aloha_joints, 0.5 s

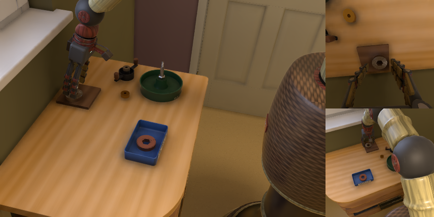R joints 2 52 27 58 0 29 0, 822 -20 783, 24 -1 -97, 3 100 0, 73. Torso joints 254. Base. Camera 349 854 1479, 15 -76 -63, -97 -25 7
[0.027, 0.901, 0.470, 1.006, 0.003, 0.513, -0.002, 0.56, 0.254, 0.000, 0.000, 0.000]

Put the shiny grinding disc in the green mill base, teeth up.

[0.028, 0.943, 0.463, 0.976, 0.004, 0.508, -0.003, 0.56, 0.254, 0.000, 0.000, 0.000]
